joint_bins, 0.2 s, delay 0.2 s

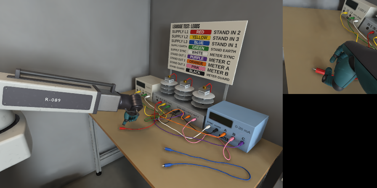R joints 19 72 71 41 -68 -55, 588 -45 44, -23 29 -93, 87 49 -6, 2, tips 18 32 104, 18 63 105, 6 36 86, -8 31 78, -18 32 70. Torso joints 702. Base. Camera 52 -639 557, 70 61 -38, 66 -75 1

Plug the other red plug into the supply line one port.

128 122 131 130 133 124 5 128 128 128 128 128 128 128 128 128 128 128 128 128 128 128 128 128 128 128
